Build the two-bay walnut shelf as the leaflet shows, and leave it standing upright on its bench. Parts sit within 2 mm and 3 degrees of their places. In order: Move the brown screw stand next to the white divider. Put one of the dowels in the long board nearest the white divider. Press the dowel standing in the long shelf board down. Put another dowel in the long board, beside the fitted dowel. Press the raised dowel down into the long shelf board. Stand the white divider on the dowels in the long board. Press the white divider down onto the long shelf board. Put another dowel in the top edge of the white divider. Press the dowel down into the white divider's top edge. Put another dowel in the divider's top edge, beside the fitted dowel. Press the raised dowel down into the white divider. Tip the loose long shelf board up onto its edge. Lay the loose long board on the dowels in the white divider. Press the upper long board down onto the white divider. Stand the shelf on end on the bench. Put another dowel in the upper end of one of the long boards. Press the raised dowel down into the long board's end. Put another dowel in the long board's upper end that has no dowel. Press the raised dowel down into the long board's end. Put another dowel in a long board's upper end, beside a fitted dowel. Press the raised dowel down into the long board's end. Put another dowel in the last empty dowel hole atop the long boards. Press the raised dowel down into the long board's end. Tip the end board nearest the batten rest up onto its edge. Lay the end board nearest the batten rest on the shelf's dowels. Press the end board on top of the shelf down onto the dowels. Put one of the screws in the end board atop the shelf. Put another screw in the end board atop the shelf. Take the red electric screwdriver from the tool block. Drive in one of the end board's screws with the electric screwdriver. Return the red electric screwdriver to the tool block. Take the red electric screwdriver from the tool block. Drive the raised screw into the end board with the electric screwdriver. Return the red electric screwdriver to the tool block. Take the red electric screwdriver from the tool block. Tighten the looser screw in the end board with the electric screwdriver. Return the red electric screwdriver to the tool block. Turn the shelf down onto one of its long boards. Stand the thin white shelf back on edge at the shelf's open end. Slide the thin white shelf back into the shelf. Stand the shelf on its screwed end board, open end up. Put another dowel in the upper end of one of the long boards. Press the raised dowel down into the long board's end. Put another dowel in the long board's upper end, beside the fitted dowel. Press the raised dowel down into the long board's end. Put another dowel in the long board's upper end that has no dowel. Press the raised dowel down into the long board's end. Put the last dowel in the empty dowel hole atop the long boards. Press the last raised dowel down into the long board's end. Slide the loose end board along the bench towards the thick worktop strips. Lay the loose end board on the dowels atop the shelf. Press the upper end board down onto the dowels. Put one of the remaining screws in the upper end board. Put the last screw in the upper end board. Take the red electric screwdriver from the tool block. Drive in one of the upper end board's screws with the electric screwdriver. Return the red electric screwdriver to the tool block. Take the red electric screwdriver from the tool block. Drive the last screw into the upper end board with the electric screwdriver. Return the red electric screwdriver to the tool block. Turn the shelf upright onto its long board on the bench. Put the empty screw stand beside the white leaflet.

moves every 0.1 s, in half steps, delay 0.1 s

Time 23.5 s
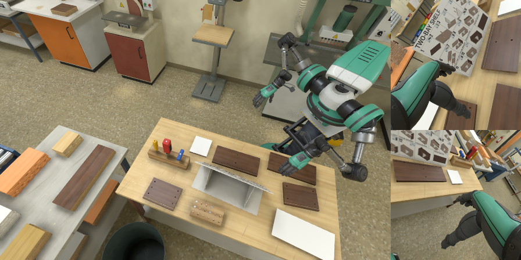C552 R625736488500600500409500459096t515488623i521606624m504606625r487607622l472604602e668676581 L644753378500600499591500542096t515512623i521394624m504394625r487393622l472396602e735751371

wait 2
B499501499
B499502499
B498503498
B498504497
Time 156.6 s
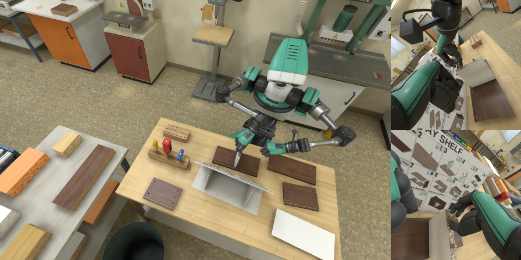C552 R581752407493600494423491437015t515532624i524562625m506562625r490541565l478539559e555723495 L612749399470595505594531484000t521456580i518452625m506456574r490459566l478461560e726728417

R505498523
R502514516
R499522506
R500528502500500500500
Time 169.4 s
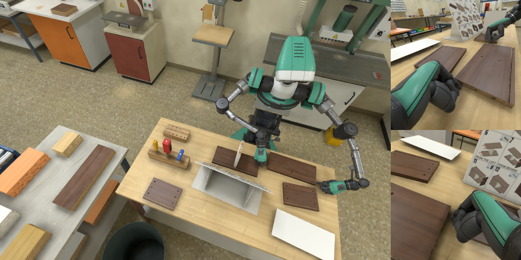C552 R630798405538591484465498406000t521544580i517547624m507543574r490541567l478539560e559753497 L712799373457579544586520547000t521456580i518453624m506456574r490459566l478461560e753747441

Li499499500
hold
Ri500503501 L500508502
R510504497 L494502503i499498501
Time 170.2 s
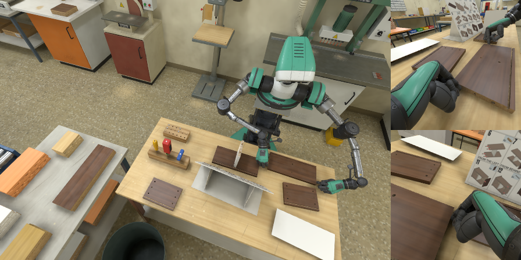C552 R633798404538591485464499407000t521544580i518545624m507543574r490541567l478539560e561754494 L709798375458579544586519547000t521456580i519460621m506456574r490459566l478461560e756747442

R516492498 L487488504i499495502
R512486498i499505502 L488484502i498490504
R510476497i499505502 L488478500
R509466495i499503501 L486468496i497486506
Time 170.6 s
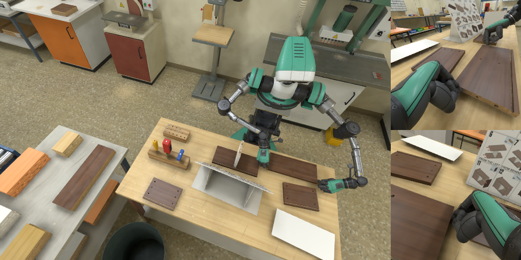C552 R633796403538591485465500406000t521544580i516552626m507543574r490541567l478539560e562753493 L709796375458579544586519547000t521457580i519464619m506456574r490459566l478461560e757746443

R509460491 L487462494i497485506
R508456485e502478486 L485456488i497483506
R506452483e504476484 L482454485i496482506
R506450483i500497499e504478486 L480454485i496480506
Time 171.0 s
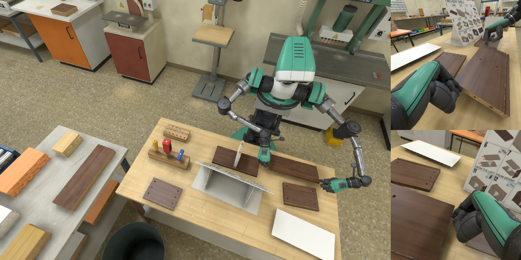C552 R632789400537592485464500407000t521544580i516554626m507543574r490541567l478539560e561749492 L708788372458579544586519548000t521457581i518459622m506456574r490459566l478461560e756743441

R510450485e506480487 L481452489i496480505
R515452496e503482490 L486454500i496480505
R519452509i501496499e501482494 L490456513
R527454526i501494498 L496458532
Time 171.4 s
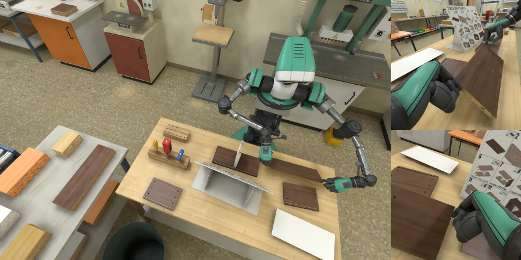C552 R631780399537592485464500407000t521544580i516555626m507543574r490541567l478539560e561745491 L708779371458579544586519548000t521456580i518455623m506456574r490459566l478461560e756740441

R531458538 L500462542i497482504
R528464530i501492498 L498466534
R522468513i501492497 L490470517
R518478500i501491497 L485480506i497481504
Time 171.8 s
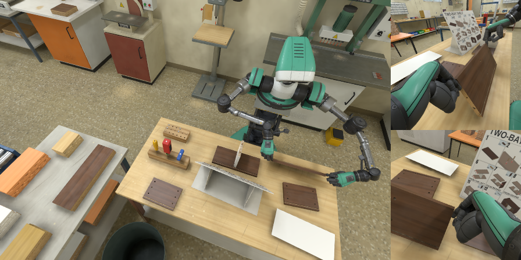C552 R633773405537592485464499407000t521544580i516552626m507543574r490541567l478539560e560743491 L710772376457579544586520548000t521456580i518455623m506456574r490459566l478461560e764738446

Ri501492497
Ri502492497
R518492502i502490497
Li496480504
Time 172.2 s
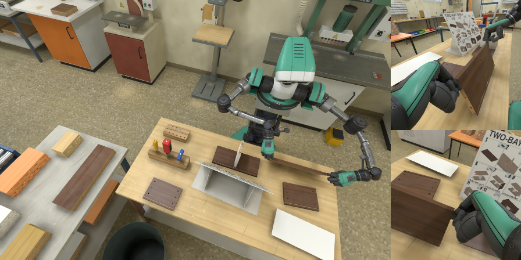C552 R633772404537592485464500407000t521544580i518546624m507543574r490541567l478539560e560742491 L710771376457579544586519548000t521456580i518455623m506456574r490459566l478461560e764737446

R518494502497496494500 L485498506501502504500
R518494500495496491500 L485498506503502506500i496479505
R516496500495498489500i500498499 L485498506505502509500
R516494502496498487500i500499500 L485498506505502511500i496478505e495500495
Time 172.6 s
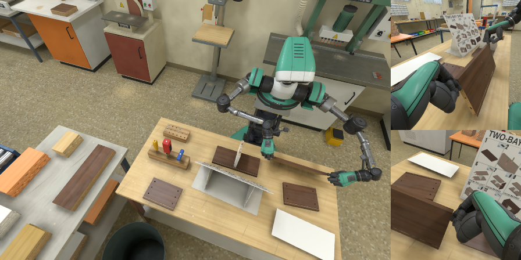C552 R633772404541590484464499407000t521544580i518542622m507543574r490541567l478539560e559743493 L710771376455577545585522548000t521456580i518456623m506456574r490459566l478461560e763738445

R516496502496498487500i499500500 L485500506505502511500i496476505
R516496502496498487500i500501500 L485498506503502510500i496477505
R516496502495498489500 L485498504503502510500
R516496500495498489500 L487498504505502511500i496475505
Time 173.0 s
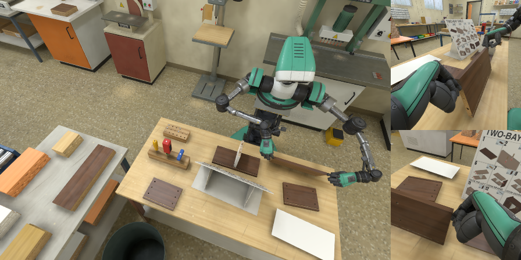C552 R633772405547586481464500407000t521544580i518545623m507543574r490541567l478539560e557745495 L710772376450573547583526548000t521456580i518456623m506456574r490459566l478461560e762739445

R516496500495498489500 L487498506505502511500i496474505
R516496502495496489500 L485498506503500510500i495473505
R516496502i500501500 Li495472505
L485496506501502504500
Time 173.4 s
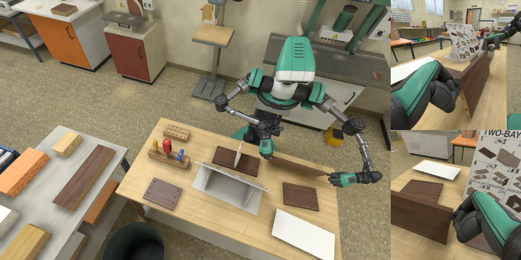C552 R633772405552583480465499406000t521544580i518545623m507543574r490541567l478539560e556747497 L710772376446570547582530549000t521456580i518455623m506456574r490459566l478461560e762740444

Ri500502501 Li495471505
hold
Ri499502501 Li495470505
Ri499503501
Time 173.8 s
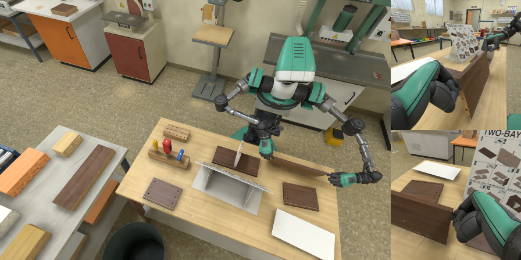C552 R633772404552583480465499406000t521544580i517546624m507543574r490541567l478539560e556747497 L710772376446570548582530549000t521456580i518455624m506456574r490459566l478461560e761740444

R518496502 L483498506i495469505
R521496511i499503501 L485506510
R524498519 L487512519i495469504
R527498526 L490508527
